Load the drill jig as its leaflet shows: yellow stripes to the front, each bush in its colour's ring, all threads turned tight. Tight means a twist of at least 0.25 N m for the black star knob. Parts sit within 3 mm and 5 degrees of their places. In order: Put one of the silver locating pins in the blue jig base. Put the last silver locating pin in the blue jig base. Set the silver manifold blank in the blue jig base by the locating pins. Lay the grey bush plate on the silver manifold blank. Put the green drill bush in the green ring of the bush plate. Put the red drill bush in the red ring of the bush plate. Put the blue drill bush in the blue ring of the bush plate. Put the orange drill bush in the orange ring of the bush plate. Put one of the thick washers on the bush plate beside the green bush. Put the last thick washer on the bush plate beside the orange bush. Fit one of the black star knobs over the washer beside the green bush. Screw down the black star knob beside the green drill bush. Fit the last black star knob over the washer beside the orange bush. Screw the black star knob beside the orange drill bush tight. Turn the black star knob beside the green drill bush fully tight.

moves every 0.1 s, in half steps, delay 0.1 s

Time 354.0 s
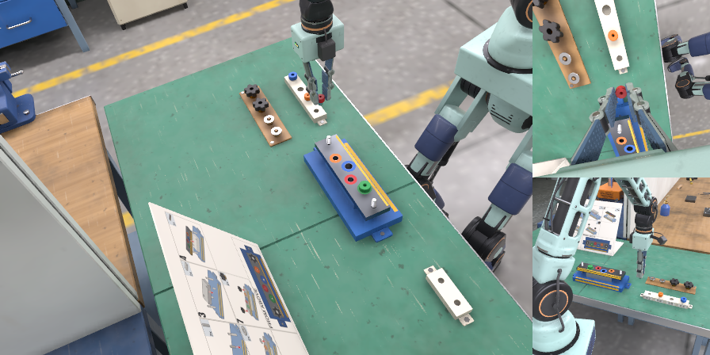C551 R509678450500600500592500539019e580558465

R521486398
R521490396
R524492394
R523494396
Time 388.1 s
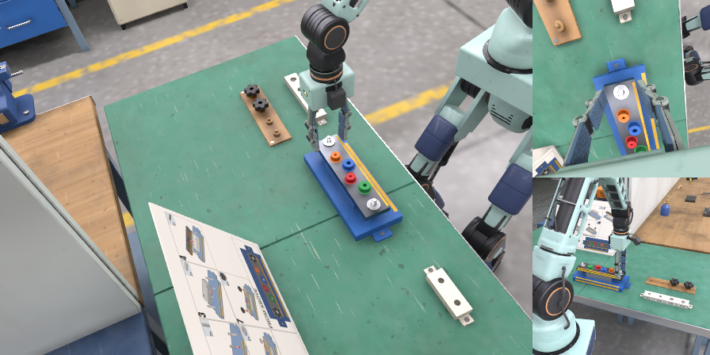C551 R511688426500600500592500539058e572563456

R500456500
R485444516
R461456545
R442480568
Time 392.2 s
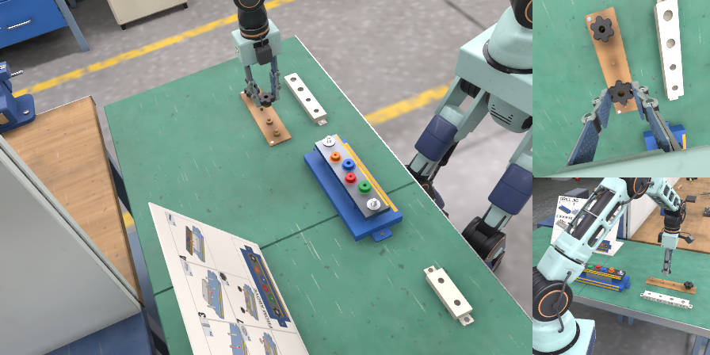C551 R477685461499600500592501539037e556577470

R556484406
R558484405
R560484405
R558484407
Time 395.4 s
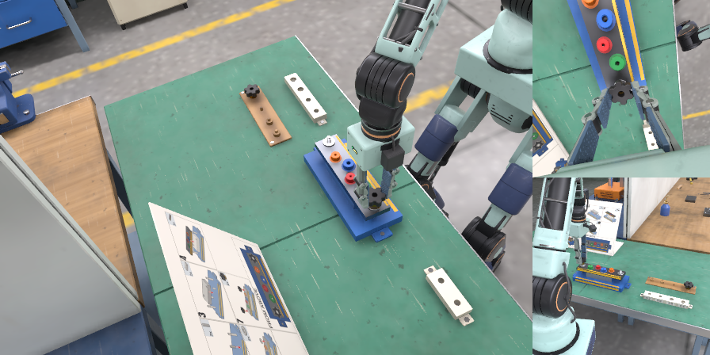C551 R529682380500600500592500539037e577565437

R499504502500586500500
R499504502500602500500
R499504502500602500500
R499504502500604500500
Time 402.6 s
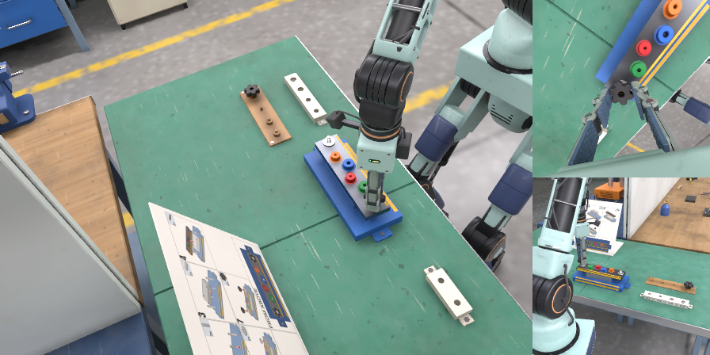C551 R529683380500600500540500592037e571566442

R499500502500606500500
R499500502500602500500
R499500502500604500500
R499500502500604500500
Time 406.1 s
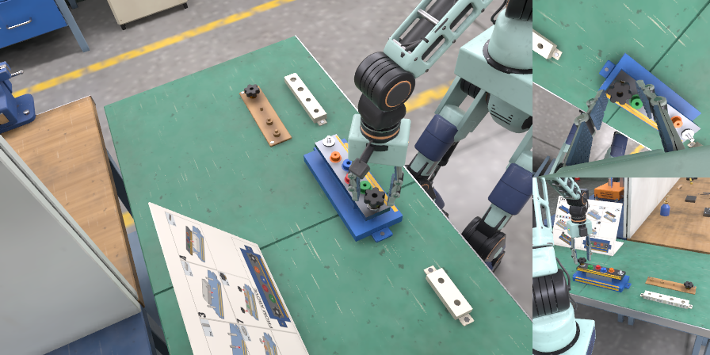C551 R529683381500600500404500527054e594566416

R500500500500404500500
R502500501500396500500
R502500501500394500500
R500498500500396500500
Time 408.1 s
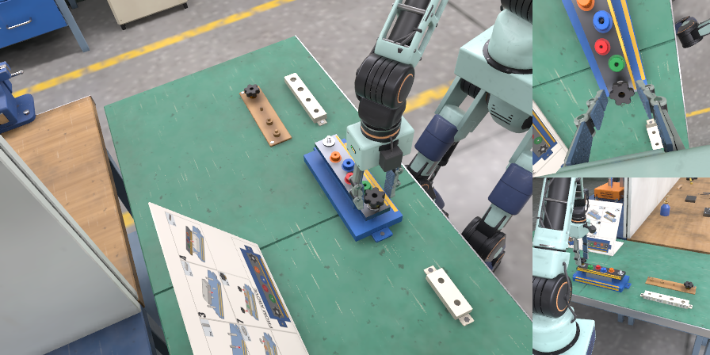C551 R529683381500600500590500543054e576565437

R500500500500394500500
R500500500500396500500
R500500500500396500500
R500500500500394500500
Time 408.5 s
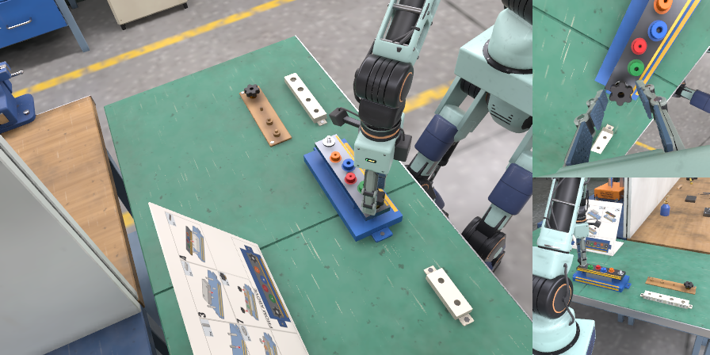C551 R529683381500600500532500595054e572566441

R500500500500418500500
R500500500500462500500
hold
hold
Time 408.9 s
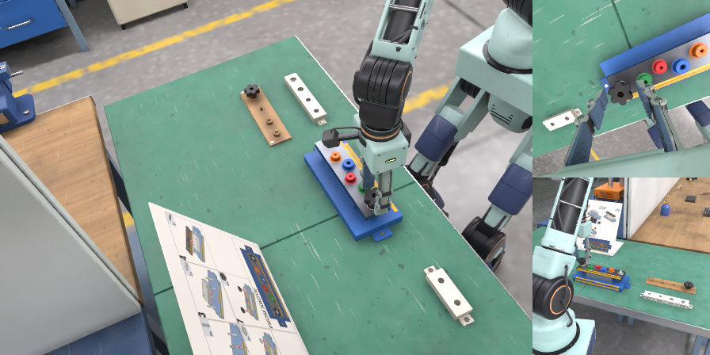C551 R529683381500600500475500597054e568568445

R500500500500502500460
R500500500500502500460
R500500500500500500460
hold
hold
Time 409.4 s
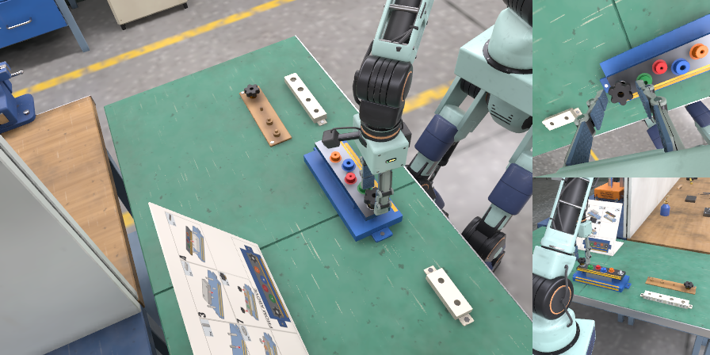C551 R529683381500600500475500597051e568568445

R500500500500500500460
R499500502500500500462
hold
R499500502500508500500
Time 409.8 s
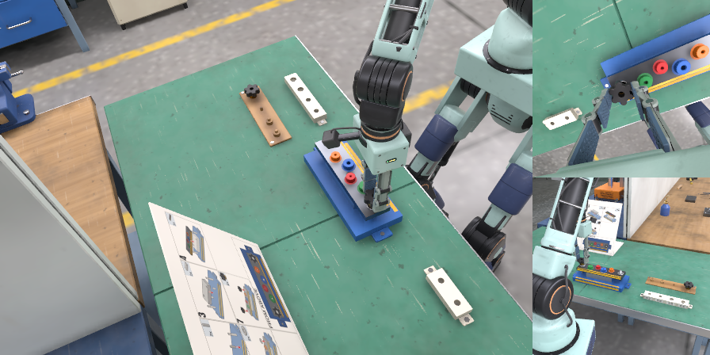C551 R529683380500600500474500597037e568568445

R499500502500546500500
R499500502500586500500
R499500502500602500500
R499500502500606500500
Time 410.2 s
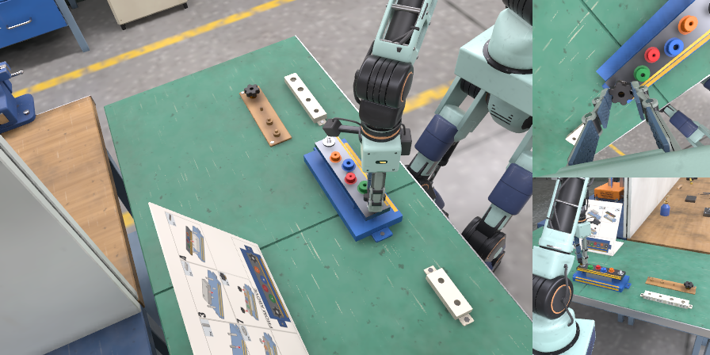C551 R529683380500600500517500599037e570567443

R499500502500608500500
R499500502500606500500
R499500502500606500500
R499500502500606500500
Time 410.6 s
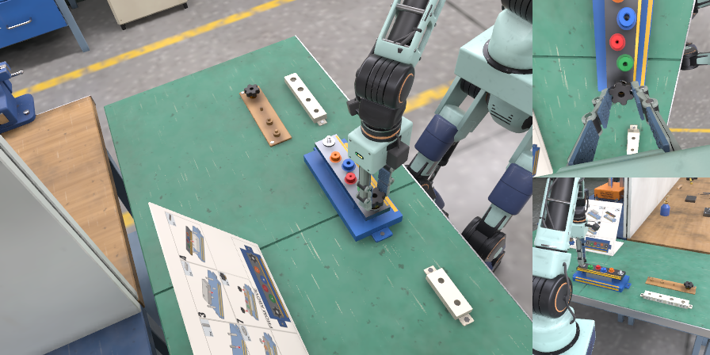C551 R529683380500600500583500555037e575565438

R499500502500606500500
R499500502500606500500
R498500501500604500500
R498500501500606500500
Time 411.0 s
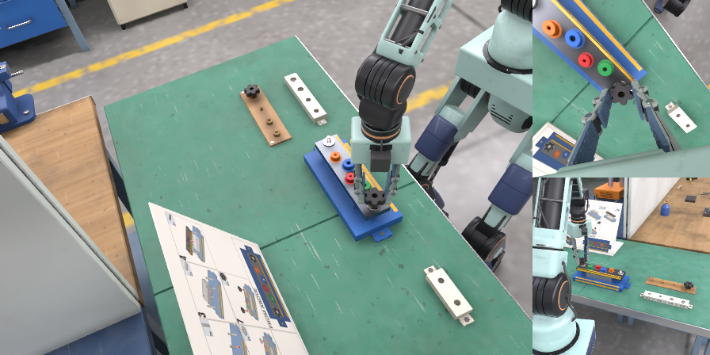C551 R529683380500600500598500479037e579564434

R498500501500608500500
R498500501500606500500
R498500501500608500500
R498500501500604500500
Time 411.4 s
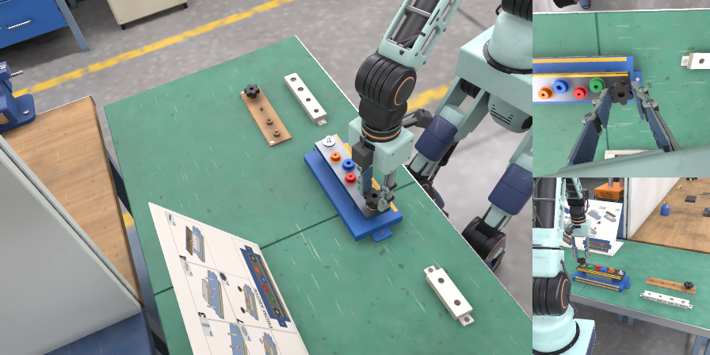C551 R530683380500600500552500414037e583564430

R498500501500606500500
R498500501500606500500
R497500503500606500500
R497500503500604500500e512500489
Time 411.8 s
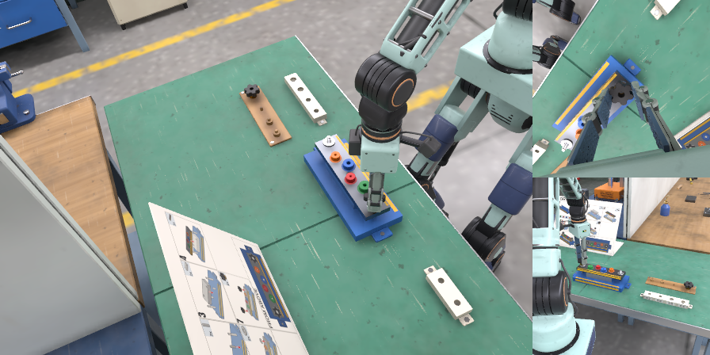C551 R530683380500600500474500404037e587564425

R497500503500606500500
R497500503500606500500
R497500503499608502500
R497500503499608502500
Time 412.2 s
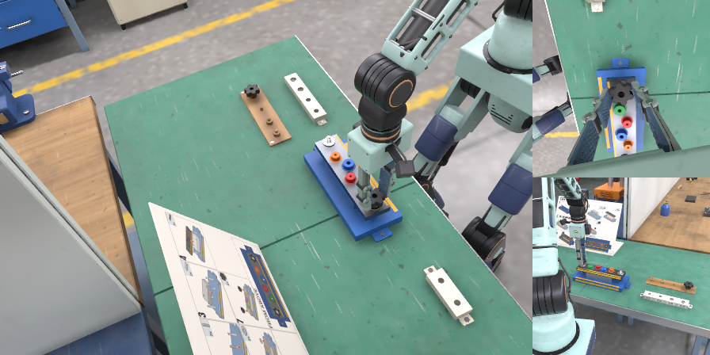C551 R530683380500600500412500452037e590565422

R497500503500604500500
R497500503500598500500
R497500503499562502500
R497500503500522500500
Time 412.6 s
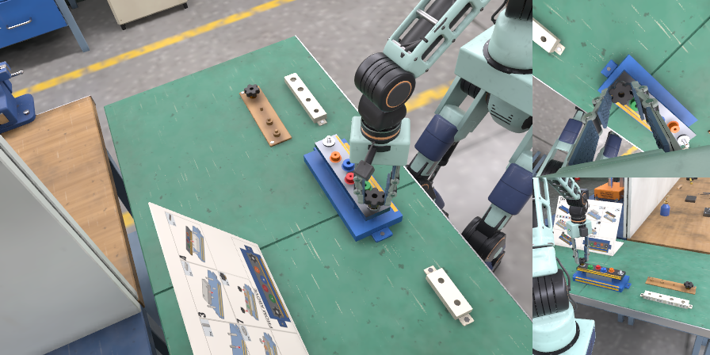C551 R530683380500600500403501524037e593566417

hold
hold
R499500504502498501517
hold
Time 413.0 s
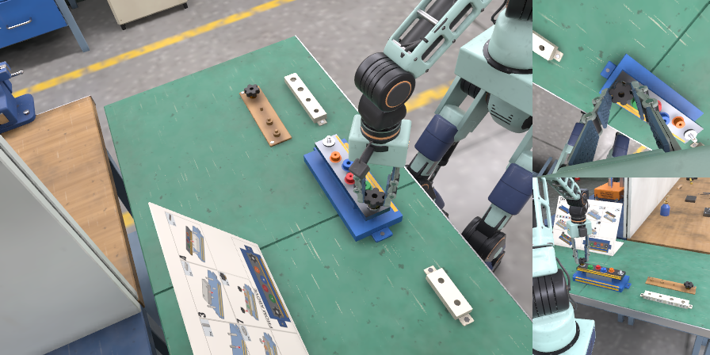C551 R530683380500600500404500528037e594566417

hold
R500500500
hold
hold
R500500500500492500500
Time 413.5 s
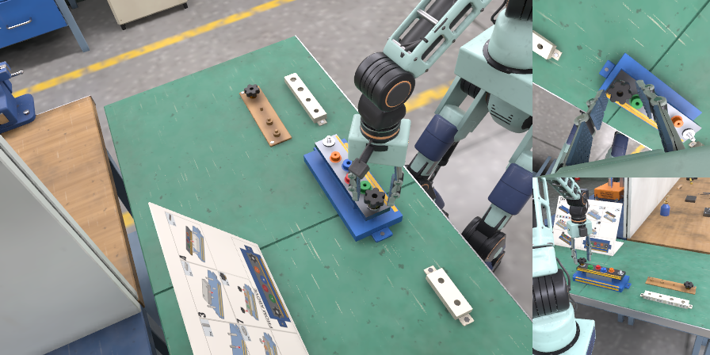C551 R529683381500600500404500528054e594566417

R500500500500456500500
R500500500500416500500
R500500500500398500500
R500500500500394500500
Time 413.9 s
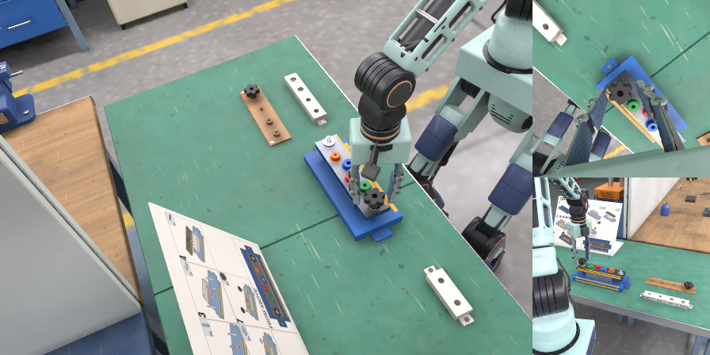C551 R529683381500600500400500495054e592566418

R500500500498396499500
R501500498498394499500
R500500500500394500500
R500500500502396501500
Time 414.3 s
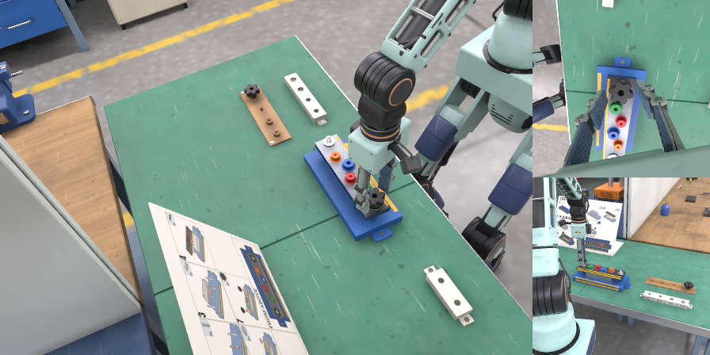C551 R529683380500600499435500424054e588564423

R500500500500396500500
R500500500500396500500
R500500500500396500500
R500500500500394500500
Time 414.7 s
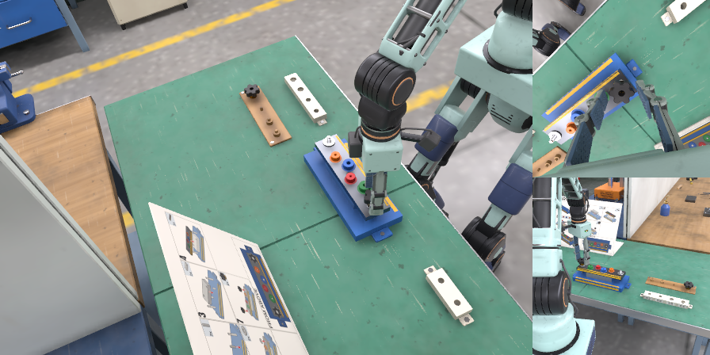C551 R529683381500600500509500400054e585564428

R500500500500394500500
R500500500500396500500
R500500500500394500500
R500500500500396500500
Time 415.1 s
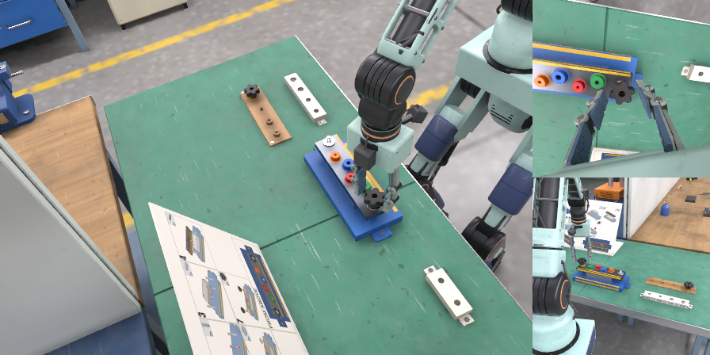C551 R529683380500600500579500438054e581564432

R502500501500396500500
R502500501500396500500
R500500500502394501500
R500502500502396501500
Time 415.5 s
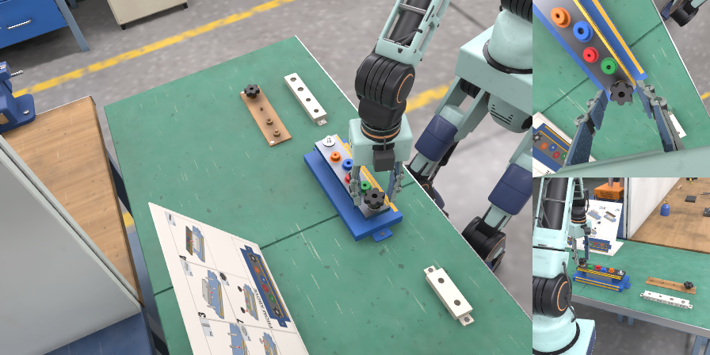C551 R529683381500600499599500514054e577565436

R500502500500394500500
R500500500498396499500
R500500500500396500500
R500500500500396500500
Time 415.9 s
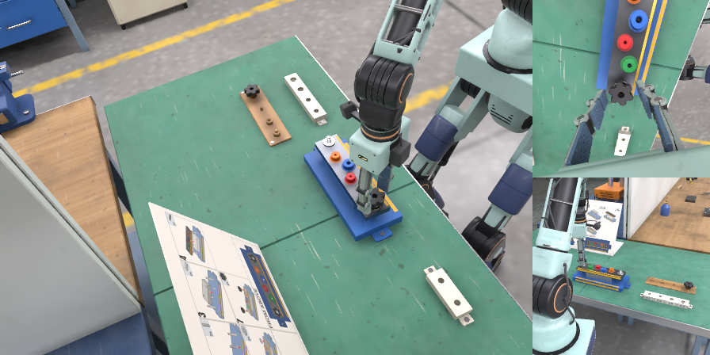C551 R529683381500600500558500581054e573566440

R500500500500394500500
R500500500500402500500
R501500498500440500500
hold
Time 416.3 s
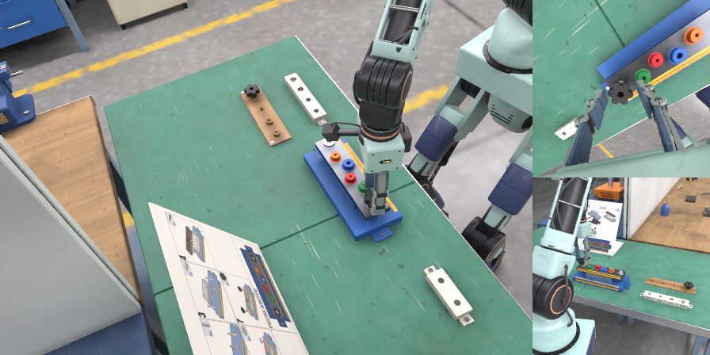C551 R529683381500600500485500599054e568568444

R500500500500498500500
hold
R500500500500500500460
R500500500500500500460
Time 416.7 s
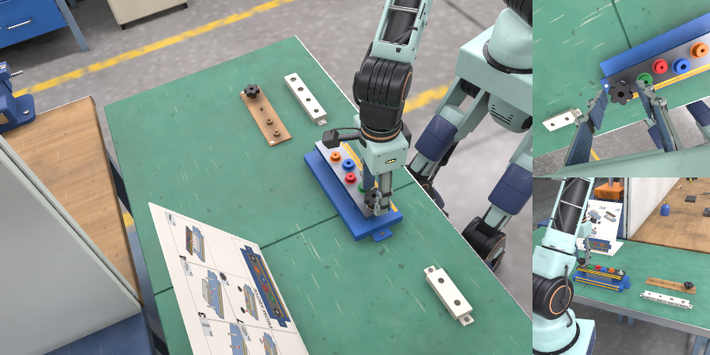C551 R529683380500600500476500597054e568568445

R500500500500500500460
R500500500500500500460
R499500502500500500490
R499500502500500500490
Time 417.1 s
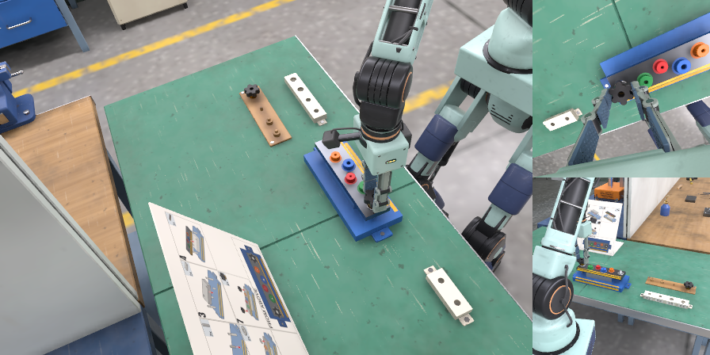C551 R529683380500600500476500597038e568568445

R499500502500508500490
R499500502500544500500
R499500502500584500500
R499500502500602500500
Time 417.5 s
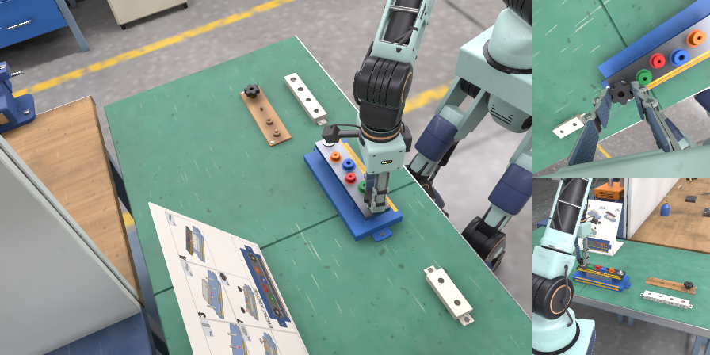C551 R529683380500600500499500600037e568568444

R499500502500606500500
R499500502500606500500
R499500502500604500500
R499500502500606500500
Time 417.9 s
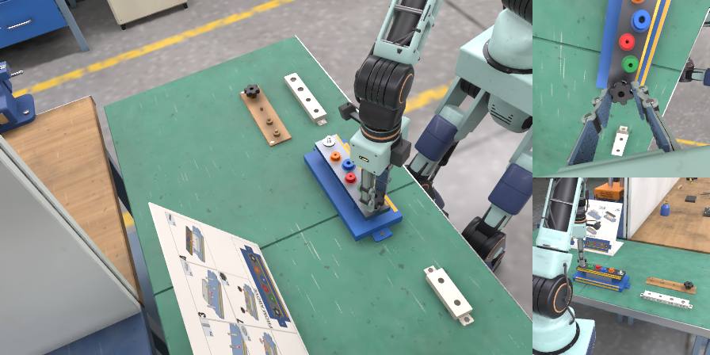C551 R529683380500600500571500571037e573566440

R499500502500606500500
R499500502500606500500
R499500502500604500500
R499500502500604500500
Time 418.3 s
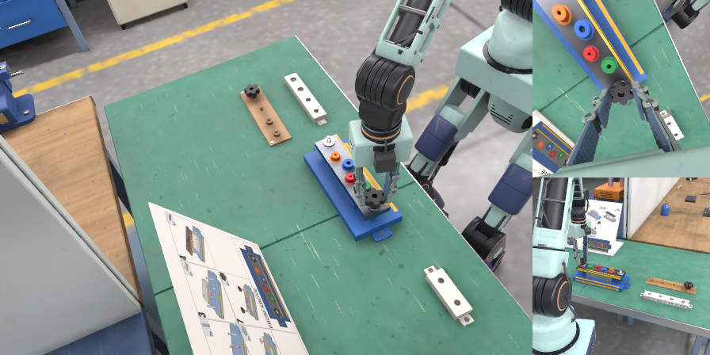C551 R529683380500600500600500497037e578565435

R499500502500604500500
R499500502500604500500
R498500501500606500500
R498500501500604500500
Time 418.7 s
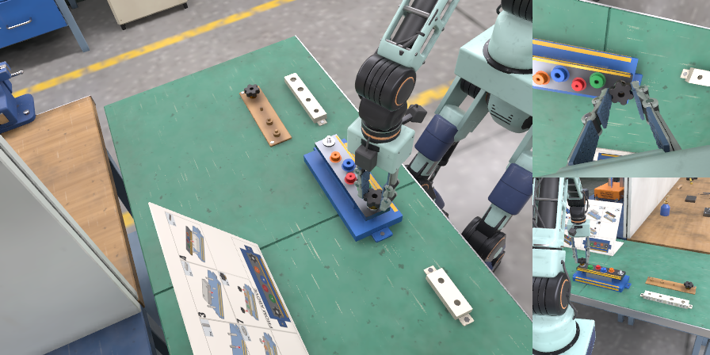C551 R529683380500600500568500427037e582564431

R498500501500604500500
R498500501500606500500
R498500501500606500500
R497500503500604500500
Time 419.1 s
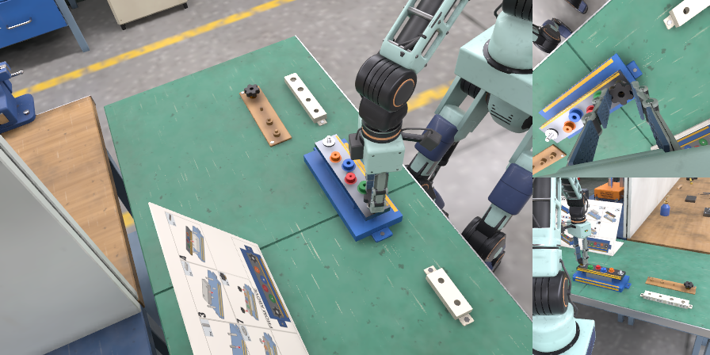C551 R530683380500600500495500400037e585564427

R497500503500606500500
R497500503500604500500
R497500503500604500500
R497500503500606500500
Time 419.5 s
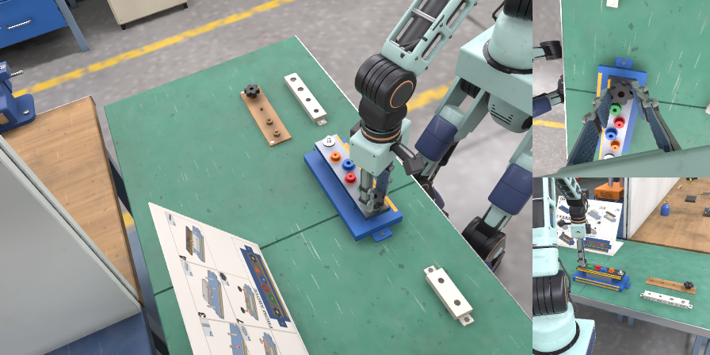C551 R530683380500600500424500435037e589565422

R497500503500604500500
R497500503499606502500
R497500503499598502500
R497500503499560502500
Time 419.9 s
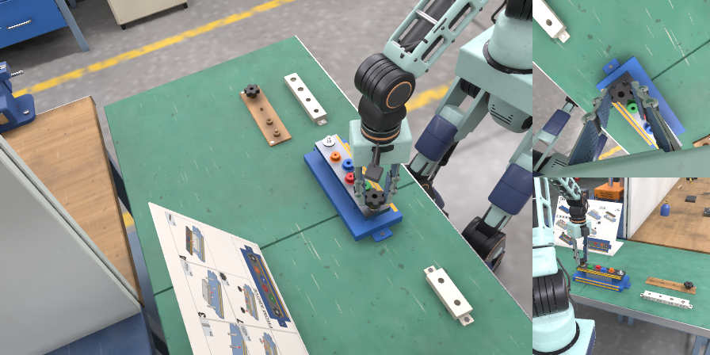C551 R530683380501600500400501499037e593566418

R497498503499520502500
hold
hold
R497498503500500500516
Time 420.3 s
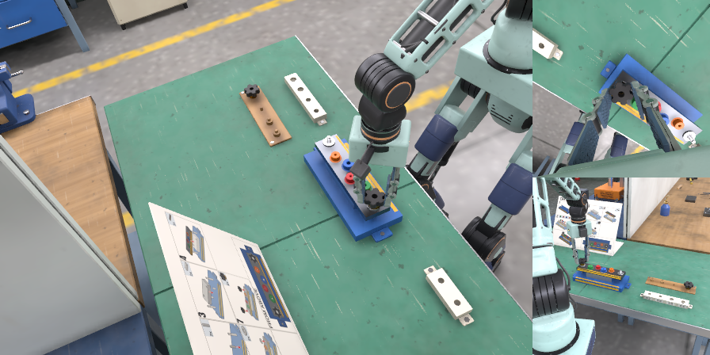C551 R530684380500600500403501526037e594566416

hold
hold
R501500498499498502500
hold
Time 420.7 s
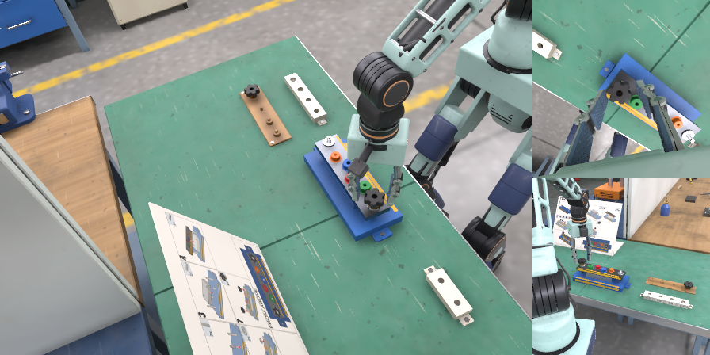C551 R529683381500600500404501526054e594566416

hold
R502502501500476500500
R502502501500434500500
R500500500502404501500
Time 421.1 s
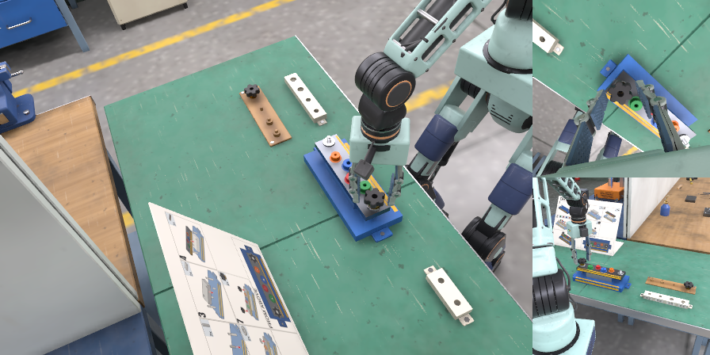C551 R529683381500600499401500512054e594566417

R500500500502396501500
R500500500500394500500
R500500500500394500500
R500500500500394500500
